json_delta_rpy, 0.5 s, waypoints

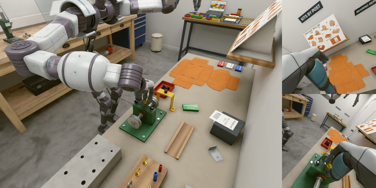R 650 -472 141, 2 5 -100, 16 99 5, 16, tips 22 39 153, 33 76 155, 9 75 155. L 659 164 462, 0 0 -100, -100 0 0, 119, tips 22 14 152, 30 -130 154, 6 -130 154. Base. Camera 876 -1007 656, -32 71 -63, 91 42 0

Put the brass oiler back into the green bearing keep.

{"right": {"position": {"x": -0.3, "y": 0.0, "z": -6.3}, "grip": 0.01, "thumb": {"thumb_x": -1.0, "thumb_y": 8.0, "thumb_z": -2.0}, "index": {"index_x": 0.0, "index_y": -5.0, "index_z": -2.0}, "middle": {"middle_x": 0.0, "middle_y": -6.0, "middle_z": -3.0}}, "left": {"position": {"x": 0.1, "y": 0.1, "z": -0.1}}}
